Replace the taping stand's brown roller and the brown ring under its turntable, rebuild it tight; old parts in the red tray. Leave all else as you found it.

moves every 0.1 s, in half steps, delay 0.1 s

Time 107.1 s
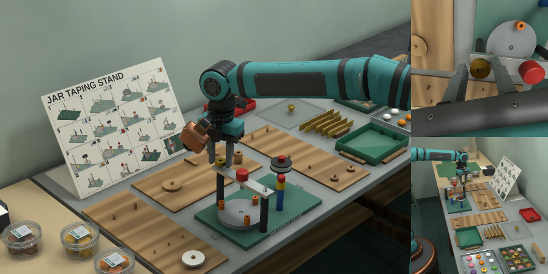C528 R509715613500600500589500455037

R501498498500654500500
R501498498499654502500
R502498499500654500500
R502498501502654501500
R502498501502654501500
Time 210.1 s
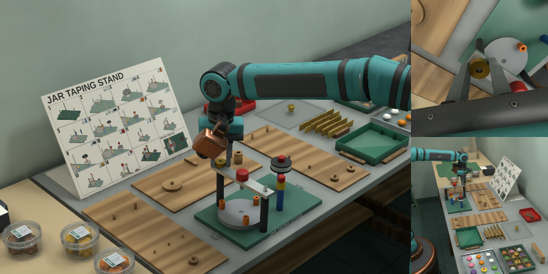C528 R509716613500600500600500493029

R502498499500654500500
R502498499500654500500
R502498499500654500500
R502498499500654500500
R502498499500654500500
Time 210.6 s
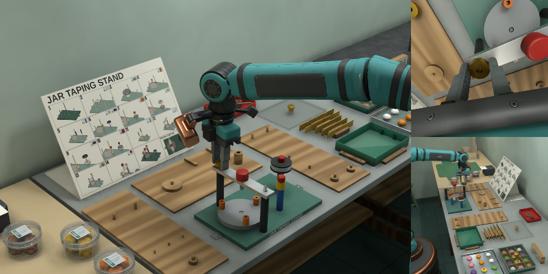C528 R509716613500600500544500410029

R502498499500654500500
R502498499500654500500
R502498499500654500500
R502498499500654500500
R502498499500654500500
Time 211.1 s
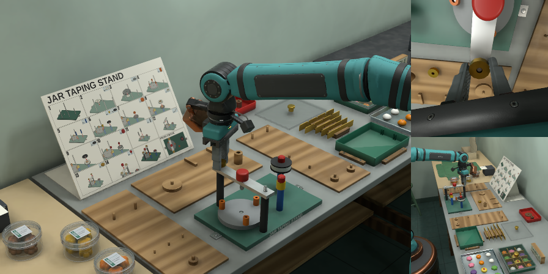C528 R509717613500600500444500417029

R502498499500654500500
R502498499500654500500
R502498499500656500500
R502498499500656500500
R502498499500654500500
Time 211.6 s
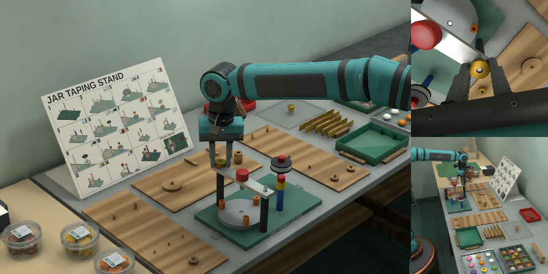C528 R509717613500600500400500496029

R502498499500654500500
R502498499500654500500
R502498499500654500500
R502498499500654500500
R502498499500626500500
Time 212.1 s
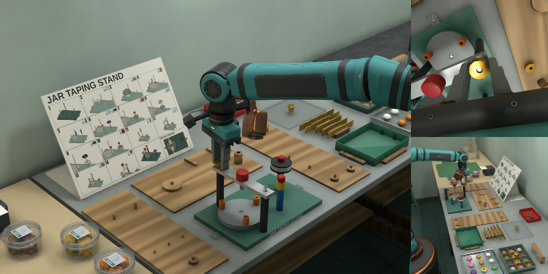C528 R509717613500600500456500590029

R502498499500580500500
hold
hold
hold
hold
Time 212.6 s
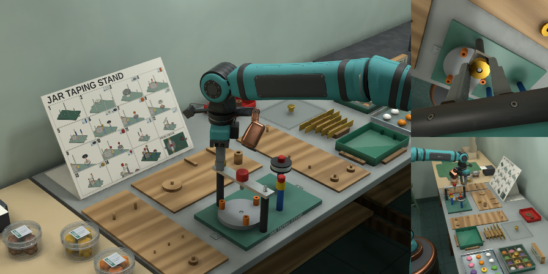C528 R509717613500600500510500599029

R502498499500500500510
R502498499500500500508
hold
R500496500500472500500
R500496500500426500500
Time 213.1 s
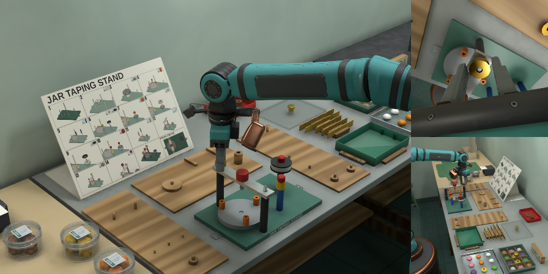C528 R509717613500600500511500599037

R500498500500384500500
R502498499500360500500
R502498499500350500500
R502498499500348500500
R502498499500346500500
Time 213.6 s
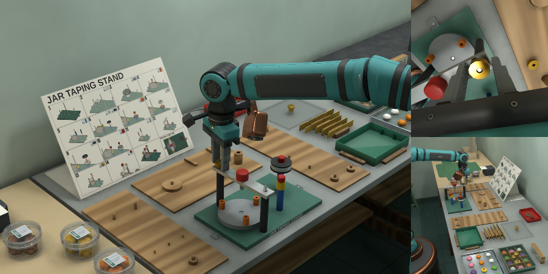C528 R509717613500600500453500588037

R502498501500346500500
R502498499499346502500
R501498498499346502500
R501498498499346502500
R502496501502346501500
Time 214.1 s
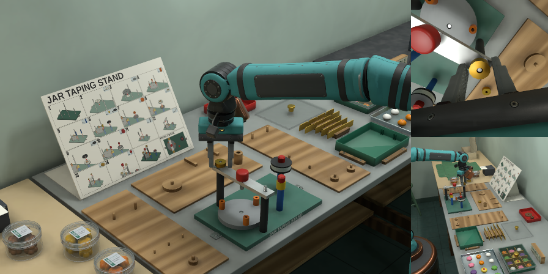C528 R509717613500600500400500504037

R502496501502346501500
R502496499500346500500
R502498499500346500500
R502498499500346500500
R502498501499346502500
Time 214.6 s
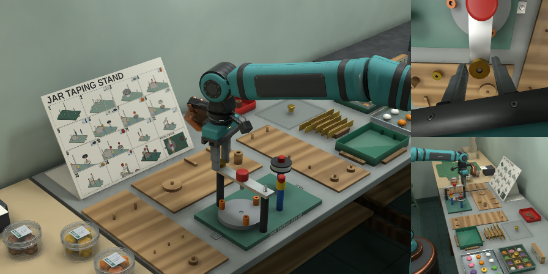C528 R509716613501600500456500410037

R502498501500346500500
R502498501500346500500
R501498498500346500500
R501498498498346499500
R501498498498346499500
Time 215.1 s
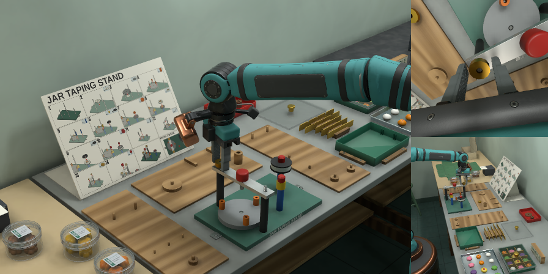C528 R509717613500600501555500417037

R502498501500346500500
R502498501500346500500
R502498501500374500500
R502498499500420500500
hold
